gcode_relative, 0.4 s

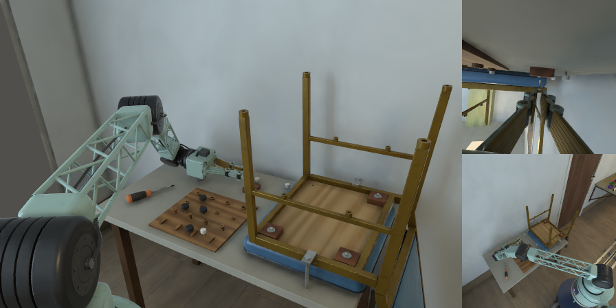R 800 -529 72, -60 -79 -11, 79 -61 4, 9. Base. Camera -447 -189 803, 87 -20 -44, -25 -97 -6

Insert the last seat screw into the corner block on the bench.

G91 G1 X-0.2 Y-0.2 Z-5.8 A-0.9 B-1.2 C0.2 S6.9
